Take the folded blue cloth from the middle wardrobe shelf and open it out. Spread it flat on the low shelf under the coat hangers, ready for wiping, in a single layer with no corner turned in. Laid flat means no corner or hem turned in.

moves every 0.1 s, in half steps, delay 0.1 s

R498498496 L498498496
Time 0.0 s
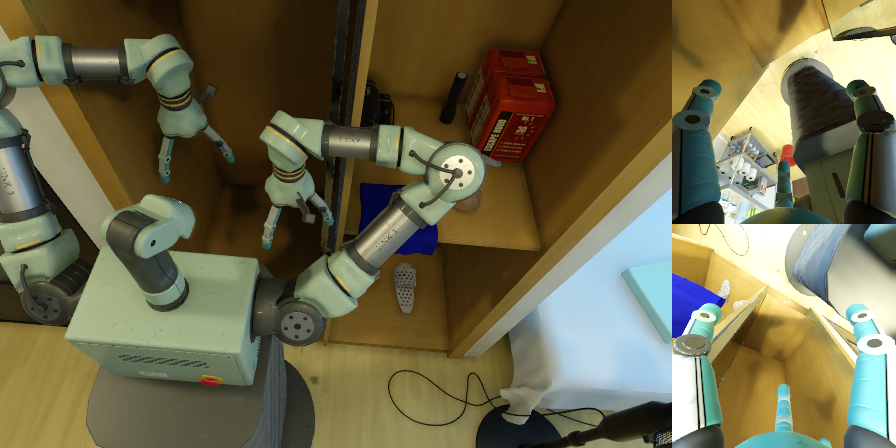C557 R489694384500600500400500507142t500418647i571541647m429541647e557634368 L434685417500600500600500493142t500582647i571459647m429459647e369618389

R498502496 L498502496
R498514496e499516503 L499514498e502518504
R497530499e499534503 L497530499e502536504
R497548499e499552503 L497548499e502552504
R497560499e500560504 L496560497e501560506
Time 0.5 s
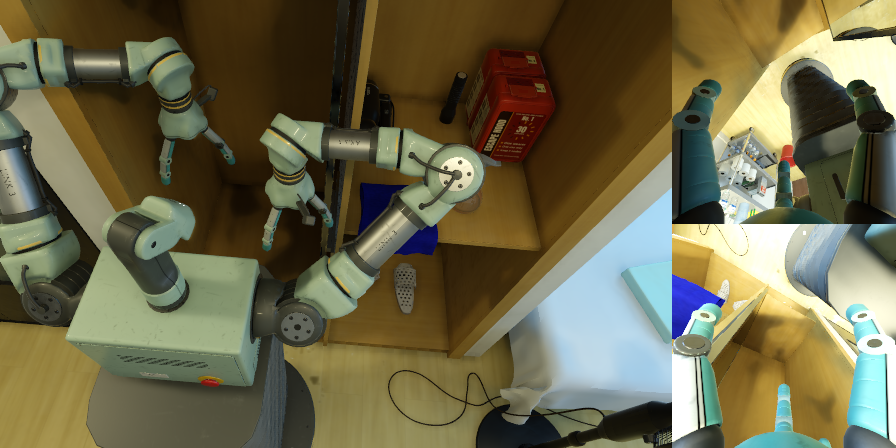C557 R489698384500600500400500507142t500418647i571541647m429541647e557639368 L434689417500600500600500493142t500582647i571459647m429459647e369622389

R498560496e500558504 L498560496e501560506
R498556496e500556504 L498556496e500556504
R498548496e499552503 L498550496e502554504
R496548497e499552503 L498548496e502552504
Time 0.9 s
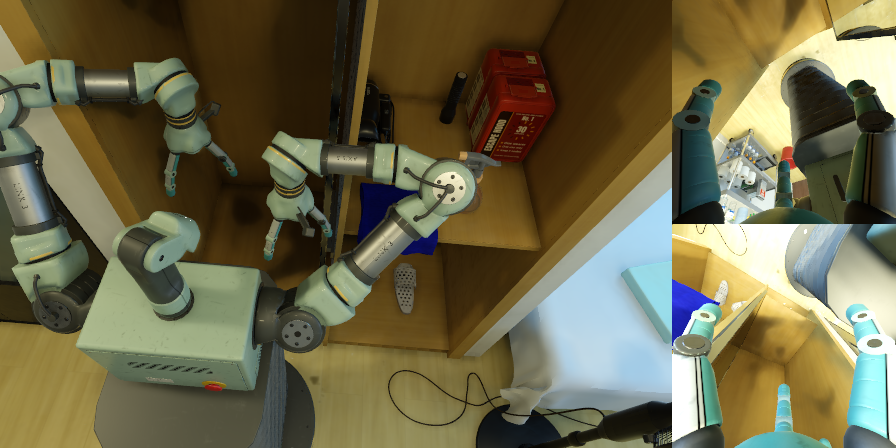C557 R489709384500600500400500507142t500418647i571541647m429541647e557648368 L434699417500600500600500493142t500582647i571459647m429459647e369632390

R496546497e499552503 L498546496e501552502
R497548499e499552503 L497548499e501554502
R499548498e499554503 L497548499e501554502
R499546498e500552500 L497546499e503552501
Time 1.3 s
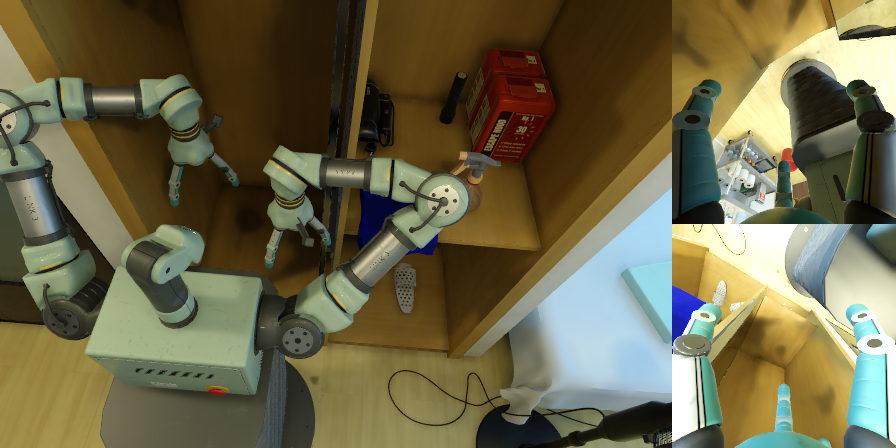C557 R489717384500600500400500507142t500418647i571541647m429541647e557657368 L433708417500600500600500493142t500582647i571459647m429459647e369641389

R499534498e499548498 L498534496e503548496
R496518497 L498518496
hold
hold
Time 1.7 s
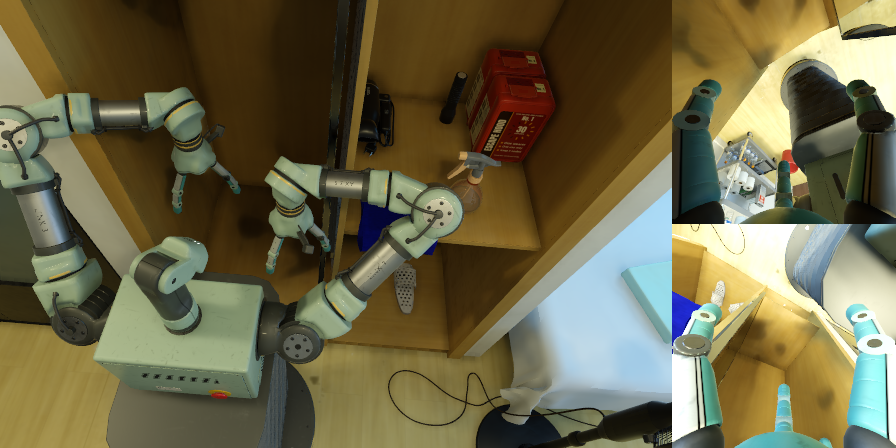C557 R489723384500600500400500507142t500418647i571541647m429541647e557663368 L433714417500600500600500493142t500582647i571459647m429459647e369647389

R499500498
hold
R499500498
R500498496t500503500i497499500m503498500
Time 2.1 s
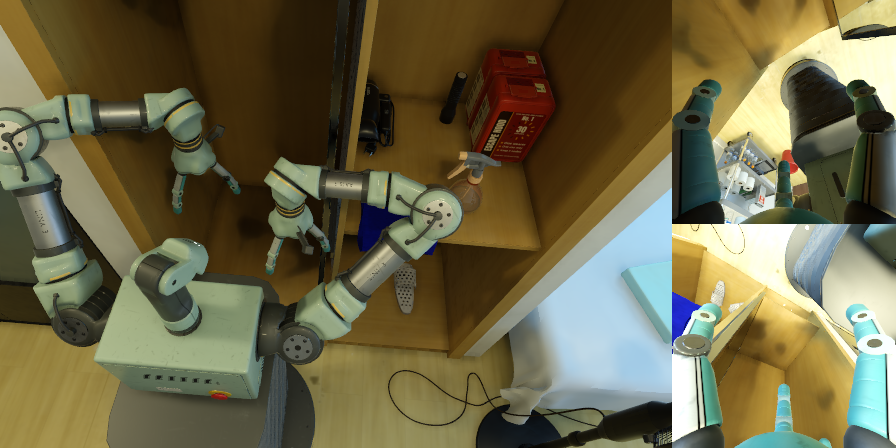C557 R489723384500600500400500507142t500418647i571541647m429541647e557663368 L433714417500600500600500493142t500582647i571459647m429459647e369647389

R518494487500494504500t500505500i496498500m504498500
R542486476500486509500t500508500i494496500m506496500
R574478461498478514500t500511500i491494500m510494500
R600472449496470520500t500510500i491494500m510495500e599586401
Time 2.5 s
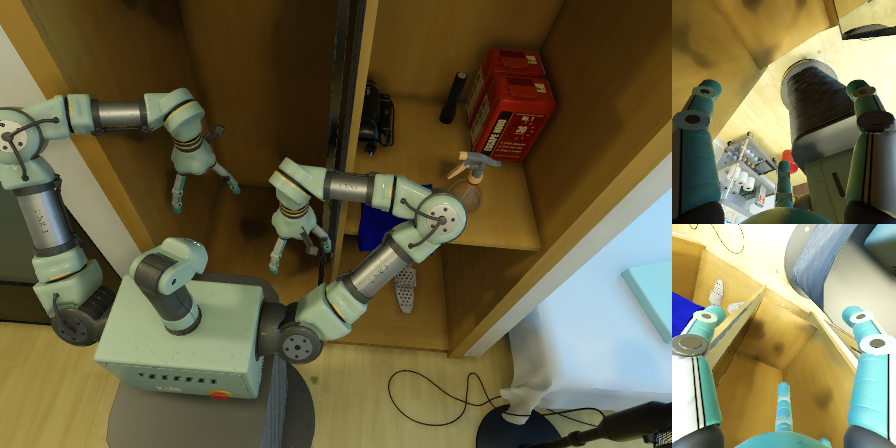C557 R493722382497600499400497502134t500425647i565537647m435537647e564667361 L433714417500600500600500493142t500582647i571459647m429459647e369647389

R619476447495466522500t500507500i491495500m509495500e601612394
R627486454495464522500t500505500i491495500m509495500
R624502467501468517500t500505500i491495500m509494500
R612514481508470512500t500506500i491495500m509495500
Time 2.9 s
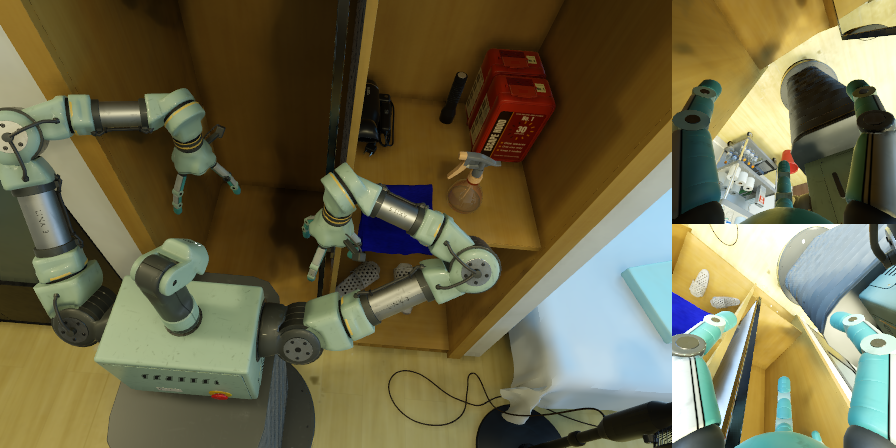C557 R513719374484599495403483483108t500436647i553531647m447531647e581687342 L434714417500600500600500493142t500582647i571459647m429459647e369647389

R598522492522476505500t500507500i491495500m509495500
R586526500532478498500t500508500i490495500m510495500
R580530502541482494500t500508500i490494500m510494500
R582534506543482493500t500508500i490494500m510494500
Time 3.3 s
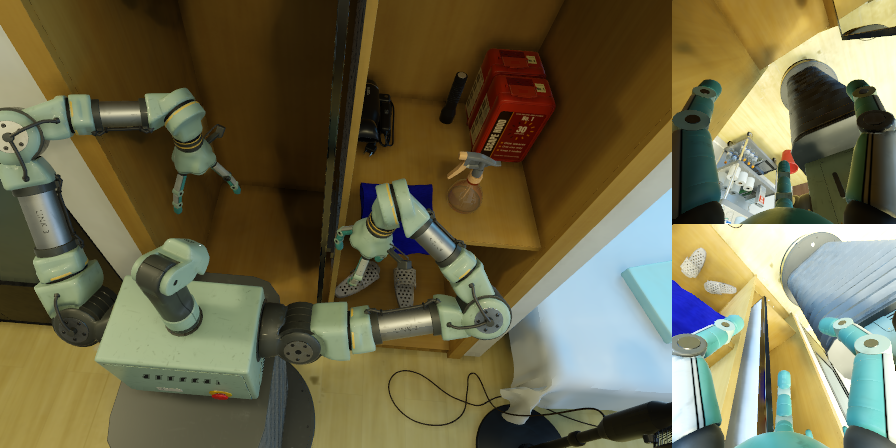C557 R530723373479598505407482467086t500444647i542525647m459524647e587705330 L433714417500600500600500493142t500582647i571459647m429459647e369647389

R584540510545482492500t500508500i490494500m510494500
R586544515545482492500t500509500i489494500m510494500
R588548519545482492500t500512499i495497499m505497499e487624438
R589552520544482495500t500512499i495497499m504497499
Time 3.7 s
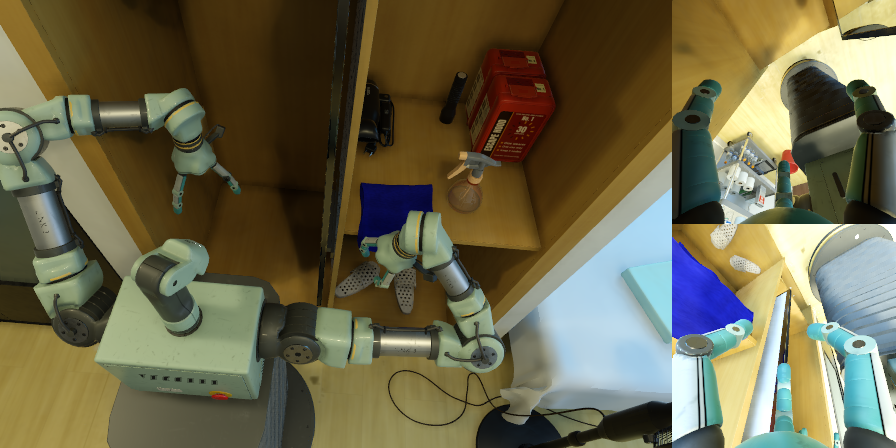C557 R545730376480594529412495454060t500455647i530517647m470517647e587727320 L434714417500600500600500493142t500582647i571459647m429459647e369647389

R587554517543484493500t500509500i499499500m501499500
R585554516545484492500t500505499i489494497m511494497
R579552514545484492500t500501500i499499500m501500500
R573552515546484494500t500505499i495497498m505497498
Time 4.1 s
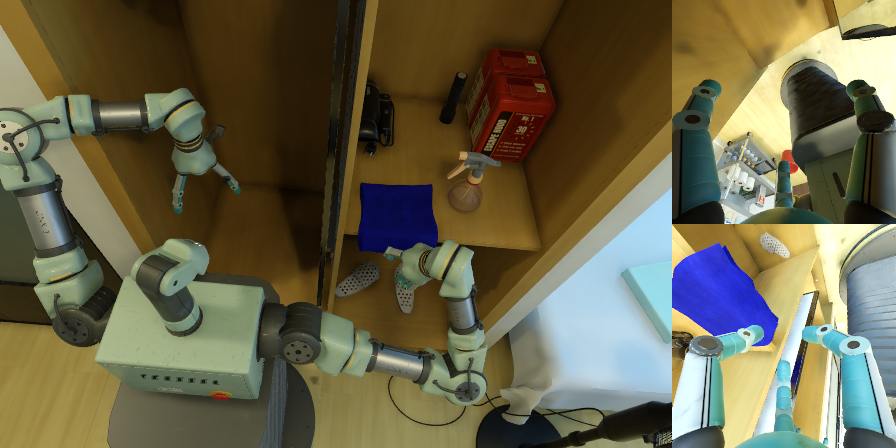C557 R560739381478584550417511445043t500466646i524514645m476514645e581747308 L434714417500600500600500493142t500582647i571459647m429459647e369647389

R566552513544484495500t500514496i487492494m513492494
R560550514545486492500t500500501i501501500m499501500
R552546511545488492500t500497502i507504503m493504503
R546544509547492491500i510506504m490506504
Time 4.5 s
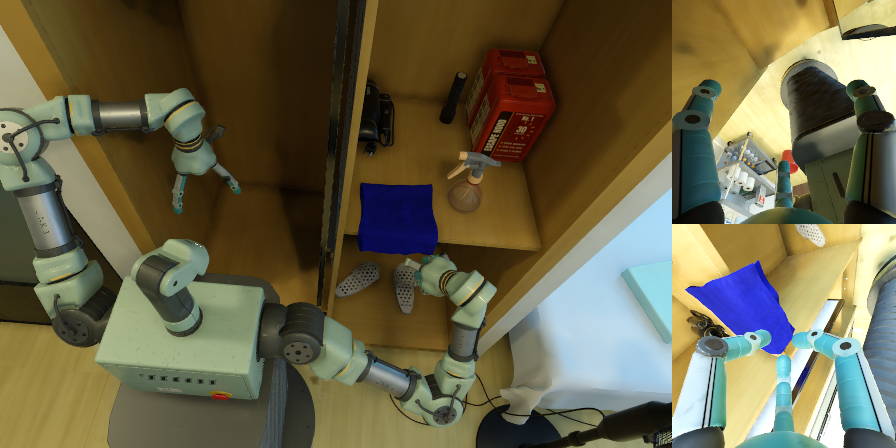C557 R572748384474569568423528443032t500472645i519511644m481511644e571764303 L434714417500600500600500493142t500582647i571459647m429459647e369647389

R540542506547494491500
R536542505547494491500
R533540505547494491500
R531540505547494491500
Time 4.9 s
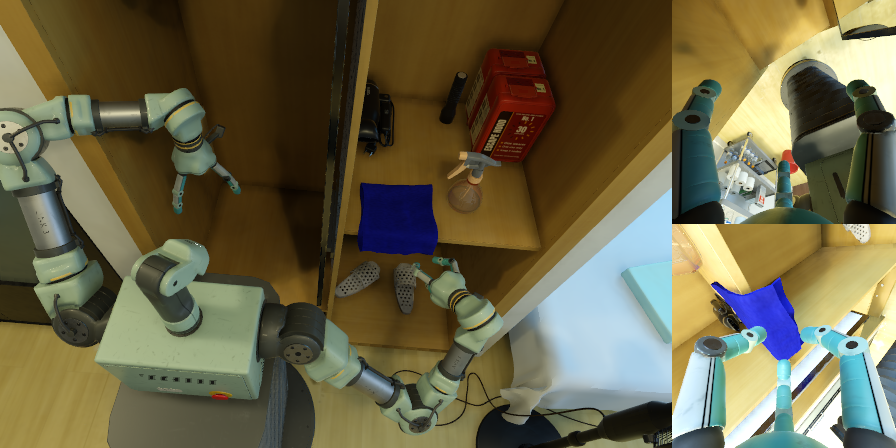C557 R579755386473549583427546449046t500469647i526515646m474515646e560779303 L433714417500600500600500493142t500582647i571459647m429459647e369647389

R529540504547494491500e438568529
R526540503547494491500
R521540503547494491500
R520540504547494491500
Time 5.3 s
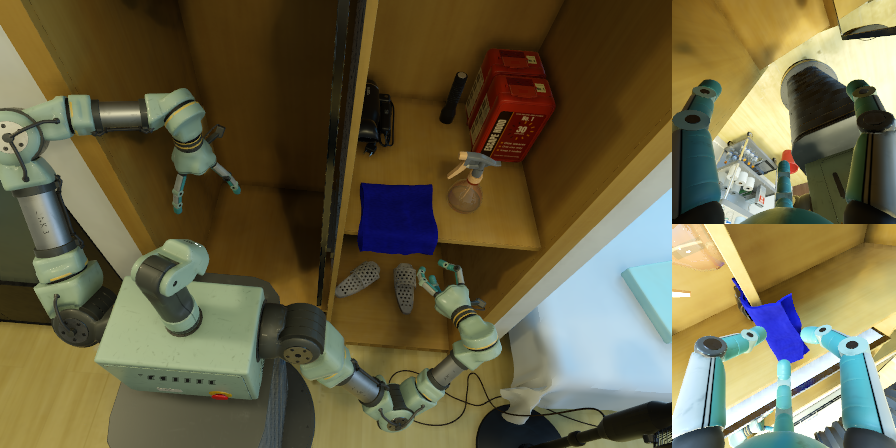C557 R584762387471525592431562462046t500469647i527515646m474515646e550789307 L434714417500600500600500493142t500582647i571459647m429459647e369647389

R519540502547494491500
R519540502547494491500
R521540503547494491500
R521540503547494491500
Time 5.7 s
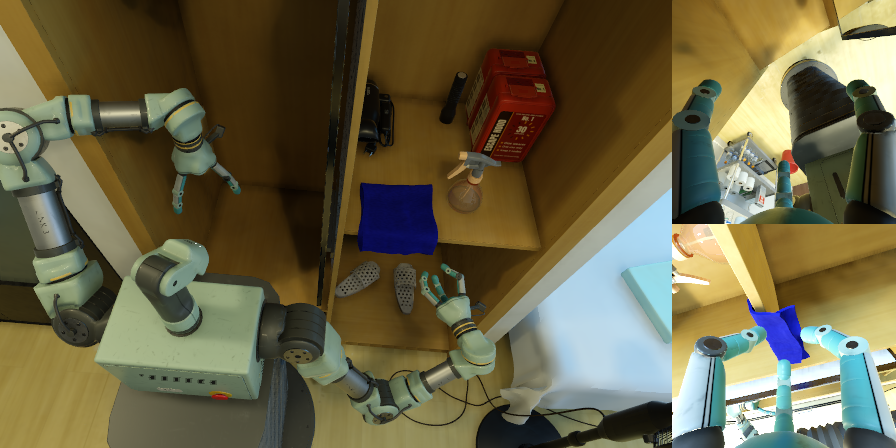C557 R588768388468500595435573478046t500469647i527515646m474515646e545795312 L434714417500600500600500493142t500582647i571459647m429459647e369647389

R520538504547494491500
R520538504547494491500e510500540
R515530504539496493500
R512522503531496495500
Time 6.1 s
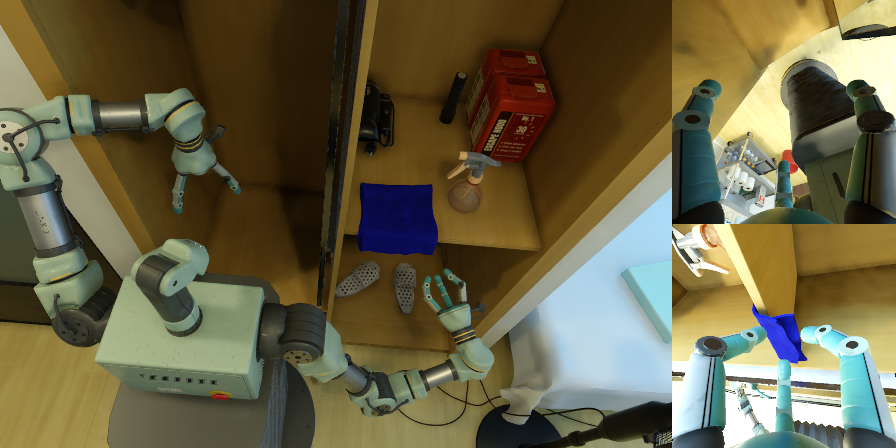C557 R591775389464475590439579497046t500469647i527515646m474515646e546795318 L434714417500600500600500493142t500582647i571459647m429459647e369647389

R505512502518498496500
R502504499
hold
hold
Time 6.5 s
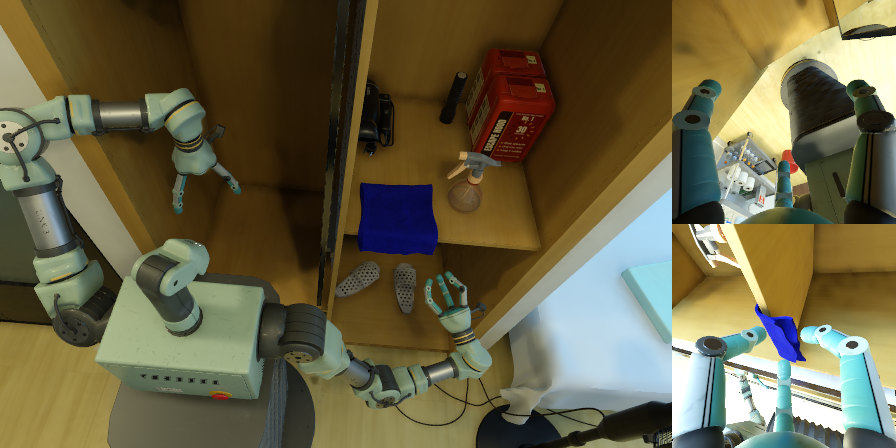C557 R593777390462466586440580505046t500469647i527515646m474515646e547794320 L434714417500600500600500493142t500582647i571459647m429459647e369647389

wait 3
R496494497
hold
R496494497
hold
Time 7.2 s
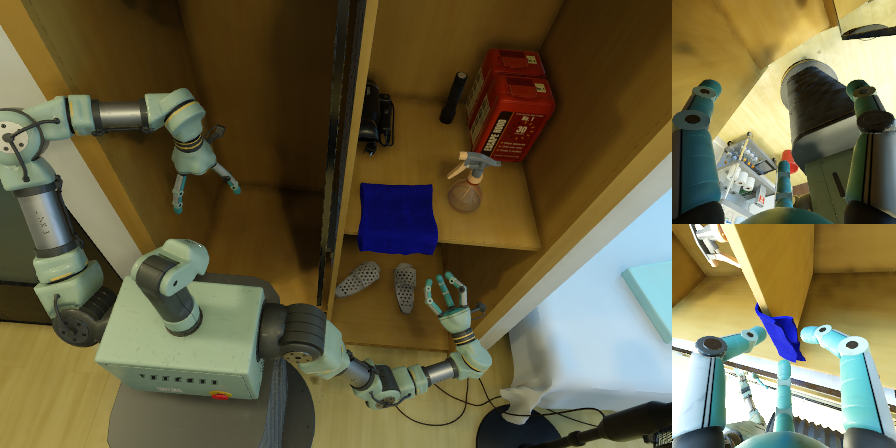C557 R592777390462467586440580505046t500469647i527515646m474515646e547794319 L434714417500600500600500493142t500582647i571459647m429459647e369647389

hold
R489490505507500497500t500502500i499500500m501500500
R478482515515502493500t500504500i498499500m502499500
R463472526526502490500t500506498i494496498m506496498
R456466534534504488500t500504500i498499500m502498500
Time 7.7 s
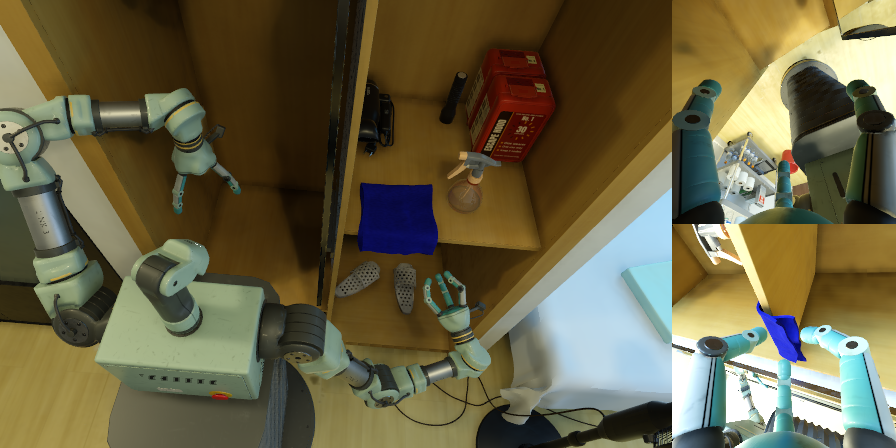C557 R590776391462463585442581509042t500471647i525515646m475515646e545796322 L434714417500600500600500493142t500582647i571459647m429459647e369647389

R453464537538504487500t500504499i495497499m504497499
R457466540536504488500t500510497i488493496m511494496
R466472536524502491500t500502499i498499499m503499499
R476480533t500497502i503502502m497502502
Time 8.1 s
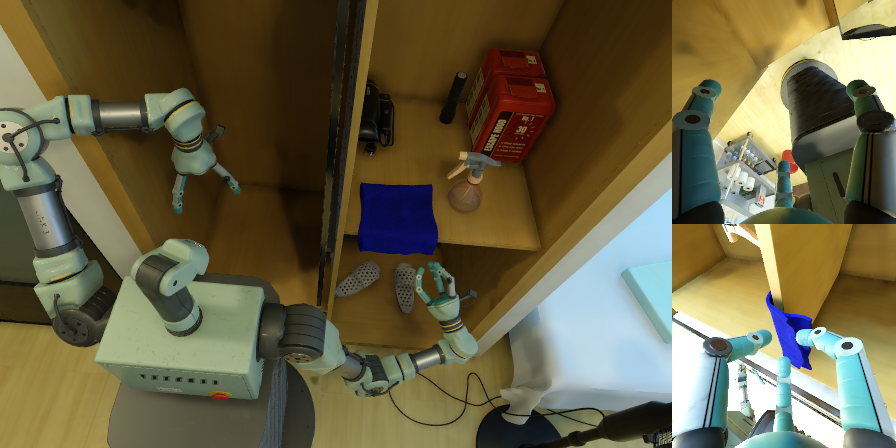C557 R583770397461449576448581527024t500480644i517510644m483510644e539799331 L433714417500600500600500493142t500582647i571459647m429459647e369647389

R486486531t500494502
R490488531
R495484527e498498529
R496478520
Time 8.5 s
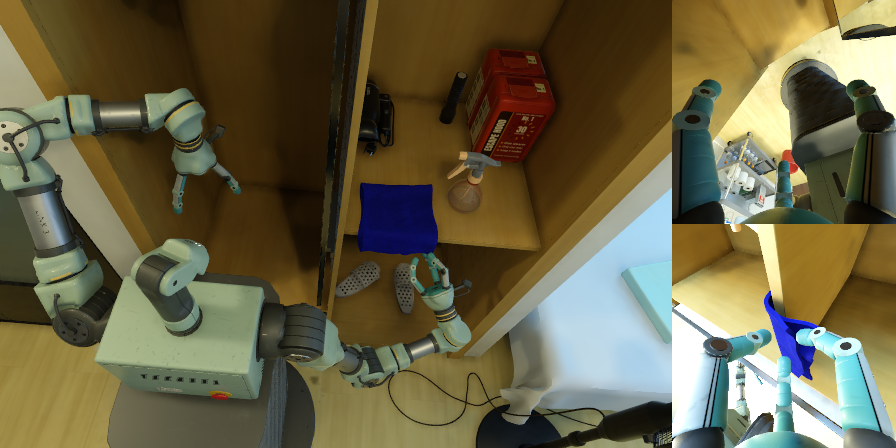C557 R581768403460447575449581530035t500474646i522513647m478513647e538800335 L434714417500600500600500493142t500582647i571459647m429459647e369647389

R496474511
R495472504
R496474502
R498478501
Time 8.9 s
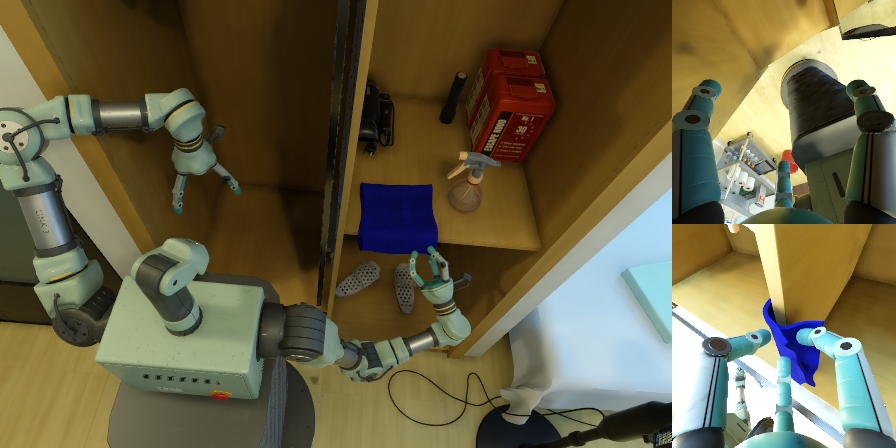C557 R580764405460447575449581530035t500474646i522513647m478513647e538799337 L434714417500600500600500493142t500582647i571459647m429459647e369647389

hold
hold
hold
hold
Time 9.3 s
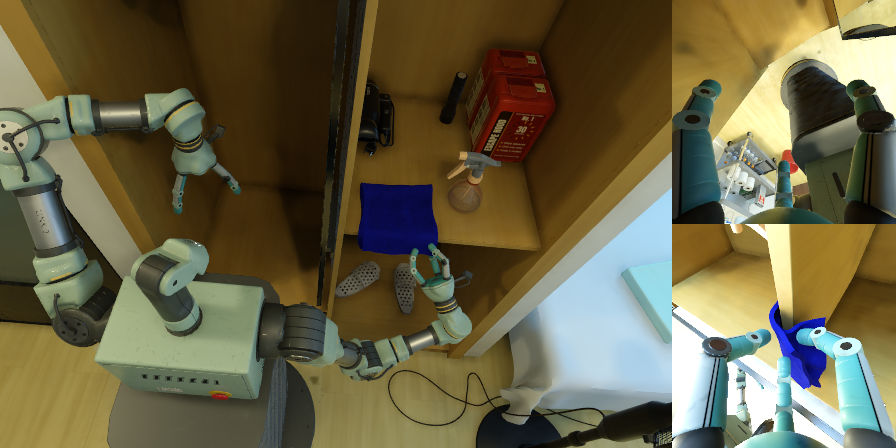C557 R580762406460447575449581530035t500474646i522513647m478513647e538799338 L434714417500600500600500493142t500582647i571459647m429459647e369647389

hold
hold
hold
Rt500504500i495497500m505497500
hold
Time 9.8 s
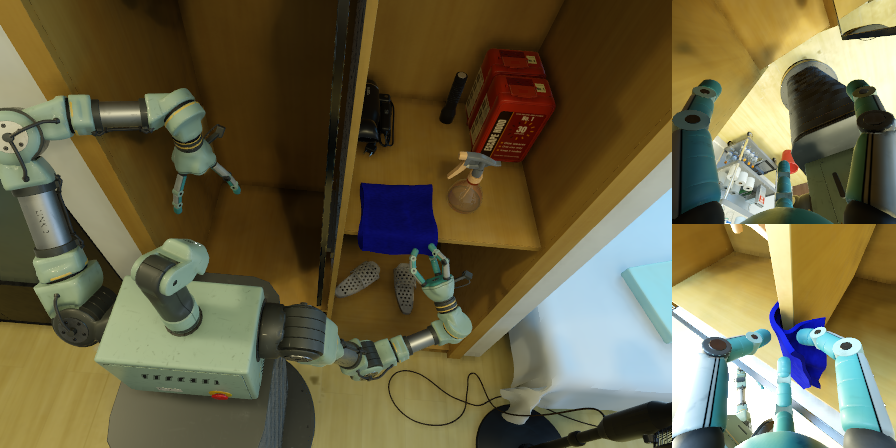C557 R580762406460447575449581530035t500474646i522513647m478513647e538799338 L434714417500600500600500493142t500582647i571459647m429459647e369647389

Rt500504501i495497500m505497500
Rt500504501i495497500m505497500
Rt500505500i495497500m505497500
Rt500506500i495497500m505497500
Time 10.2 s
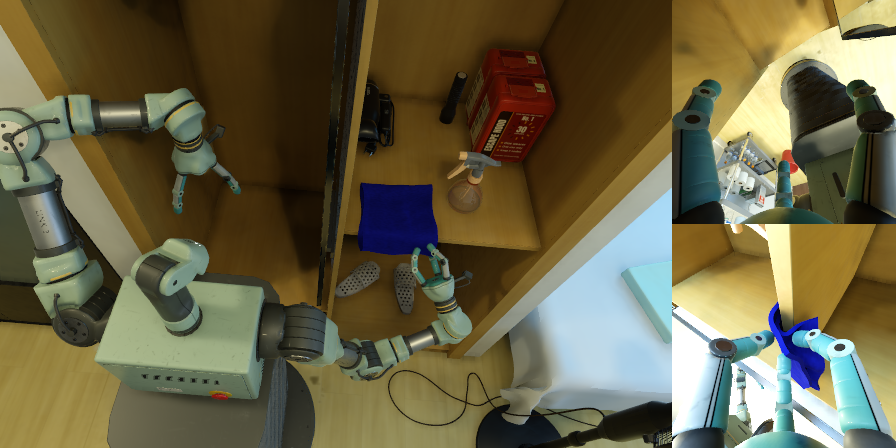C557 R580762406460447575449581530022t500480647i516509647m484509647e538799338 L434714417500600500600500493142t500582647i571459647m429459647e369647389

Rt500506500i495497500m505497500
Rt500506500i495497500m505497500
Rt500506499i494497499m505497499
Rt500507499i494496499m506497499
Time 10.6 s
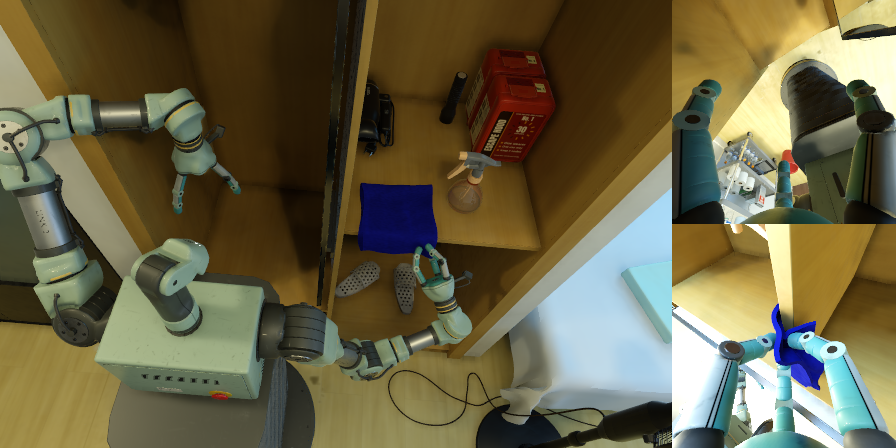C557 R580762406460447575449581530010t500487647i511507648m489506647e538799338 L434714417500600500600500493142t500582647i571459647m429459647e369647389

Rt500507499i493496499m506497499
Rt500502499i497498498m506496499
Rm507495498
Rt500511495i486491492m512493493
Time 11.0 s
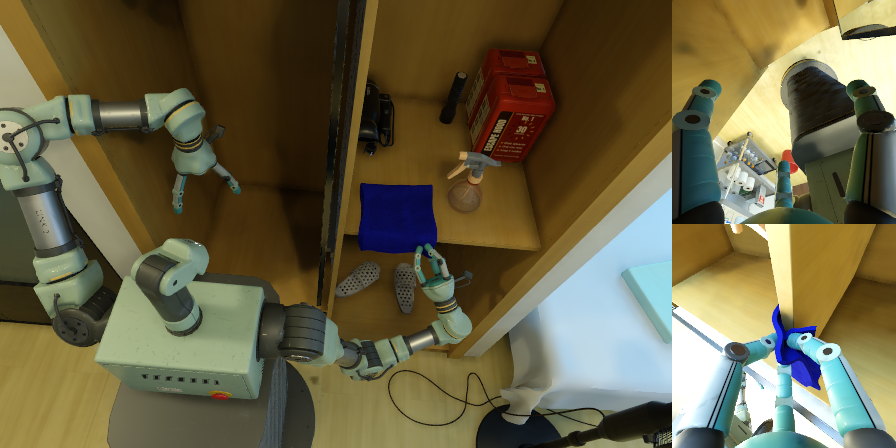C557 R580762406460447575449581530008t500487648i511507648m491505649e538799338 L434714417500600500600500493142t500582647i571459647m429459647e369647389

Rt500522488i473484481m525486481
Rt500531480i463478468m534480468
Rt500532478i462478465m536479465
hold
hold
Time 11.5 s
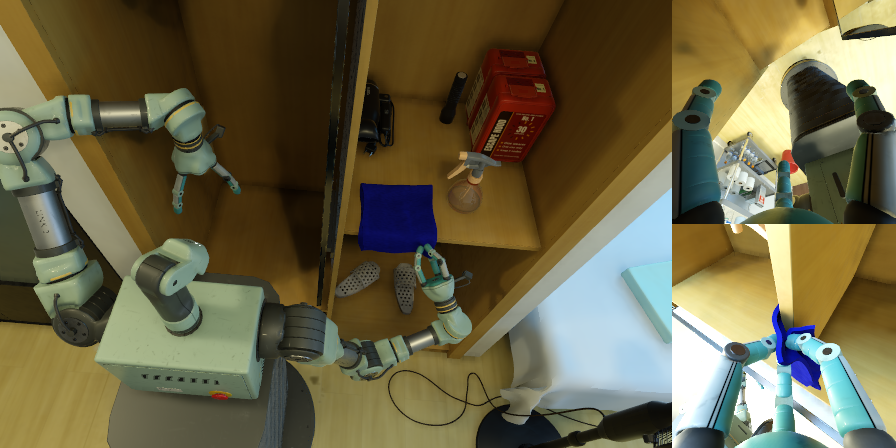C557 R580762406460447575449581530004t500490647i509506648m492505648e538799338 L434714417500600500600500493142t500582647i571459647m429459647e369647389

hold
R497482493493500499500 L502486486499500494500t500495500i496503500m504503500
R494466487481502498500 L507472472498498486500t500493502i491505503m509505503
R493444479470504496500 L513454452495498476500t500498500i498501500m502501500
R490430474461504496500e515494471 L516440440493496470500t500492499i494504499m506504499
R488420470455504499500 L517434432491496467500t500491499i493504499m507504499
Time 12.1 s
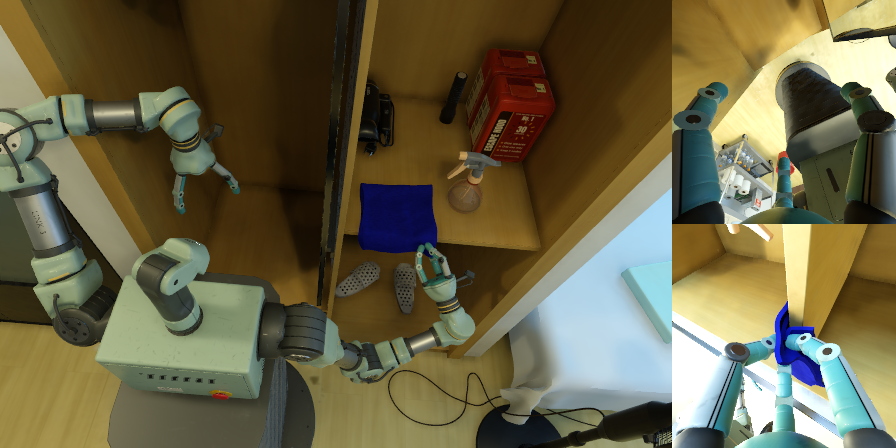C557 R580757404460457581450584521004t500490647i509506648m493505648e539799334 L436709412509600498599491494136t500577647i566462648m434462648e364647386

R491418471453506500500 L519432432490496465500t500491499i492505499m508505499
R492418473453506498500 L519434432492496464500t500493500i491505500m509505500
R490418474453506498500 L514436432492496464500t500494500i491505500m509505500e448508478
R487416473453504498500 L503442435490496465500t500494500i490505500m510505500e441512477
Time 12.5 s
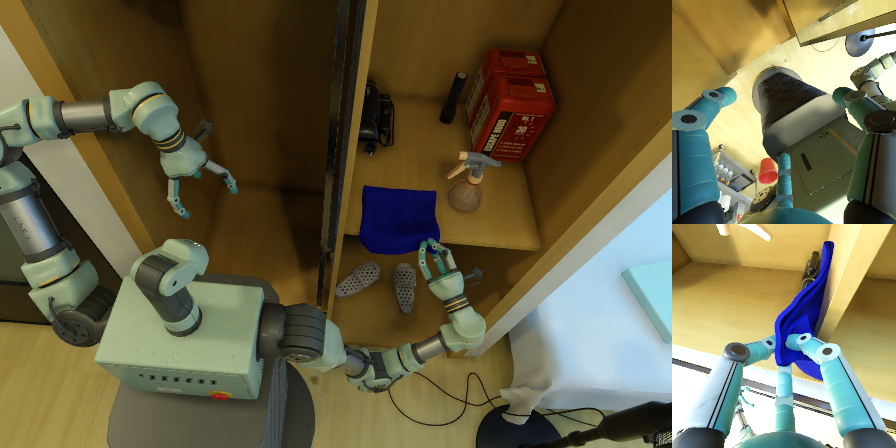C557 R579744399463482591452588498003t500490647i509506648m493505648e548794327 L440698400529596495596471498112t500565647i555469647m445469647e355647382

R483414473453504498500 L491450438490496465500t500493500i490505500m510505500
R479408474454504497500e591414469 L476462443490496465500t500493500i490505500m510505500
R475406479454504497500 L463470449490496465500t500492500i490506500m510506500
R471402480455502499500 L451480457486496465500t500492500i490506500m510506500
